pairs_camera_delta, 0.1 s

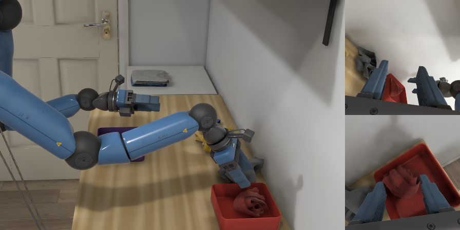R 204 168 1215, 56 73 40, -22 59 -78, 58. L -54 -36 1403, 100 6 -5, -2 -34 -94, 48. Base. Camera 1590, 3 -90 -43

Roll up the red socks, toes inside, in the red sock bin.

R: position x=+0 y=+16 z=+7 | L: position x=+0 y=+16 z=+7
